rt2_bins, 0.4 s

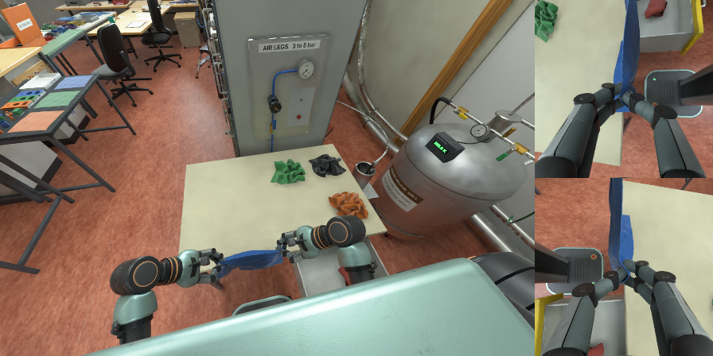R 291 -103 966, 17 56 -81, 98 0 20, 0, tips 0 -5 146, 12 6 148, -12 4 146. L 292 102 965, 17 -57 -80, -98 1 -21, 0, tips 0 4 145, 12 -2 146, -12 -2 147. Base. Head -12 52. Camera 123 -16 1579, 60 -13 -79, -21 -98 0

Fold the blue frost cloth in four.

0 153 128 98 117 143 126 255 128 128 128 128 128 128 128 128 128 154 128 98 140 144 131 255 128 128 128 128 128 128 128 128 128 128 128 128 128 128
